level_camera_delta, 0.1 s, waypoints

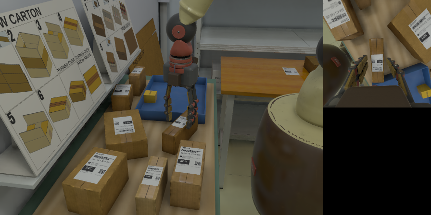R 53 440 762, 1 100 0, -86 0 50, 63. Camera 542, 0 47 88, 100 1 0

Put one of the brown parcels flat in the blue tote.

R498525502499500501470
